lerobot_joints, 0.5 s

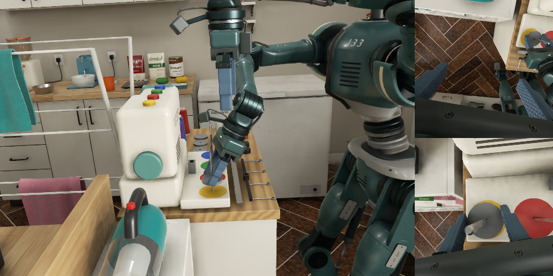R joints 91 -8 -106 74 -115 71 88, 522 118 76, 50 2 -87, 4 -100 0, 52. L joints 133 43 -121 78 -61 97 -167, 501 306 328, 0 0 -100, -25 -97 0, 110. Torso joints 440. Base. Camera 618 960 480, -10 -94 -33, -99 13 -5
{"right_j1.pos": 91.2, "right_j2.pos": -7.6, "right_j3.pos": -106.3, "right_j4.pos": 74.5, "right_j5.pos": -115.2, "right_j6.pos": 71.0, "right_j7.pos": 88.4, "right_grip.pos": 48, "left_j1.pos": 132.9, "left_j2.pos": 43.1, "left_j3.pos": -121.2, "left_j4.pos": 77.6, "left_j5.pos": -61.0, "left_j6.pos": 97.3, "left_j7.pos": -166.9, "left_grip.pos": 100, "t1.pos": 439.5, "forward.pos": 0.0, "left.pos": 0.0, "turn_left.pos": 0.0}

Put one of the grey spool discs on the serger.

{"right_j1.pos": 88.7, "right_j2.pos": -8.5, "right_j3.pos": -109.6, "right_j4.pos": 72.9, "right_j5.pos": -117.5, "right_j6.pos": 67.9, "right_j7.pos": 90.4, "right_grip.pos": 67, "left_j1.pos": 132.9, "left_j2.pos": 43.1, "left_j3.pos": -121.2, "left_j4.pos": 77.6, "left_j5.pos": -61.0, "left_j6.pos": 97.3, "left_j7.pos": -166.9, "left_grip.pos": 100, "t1.pos": 439.6, "forward.pos": -0.1, "left.pos": -0.1, "turn_left.pos": 0.0}
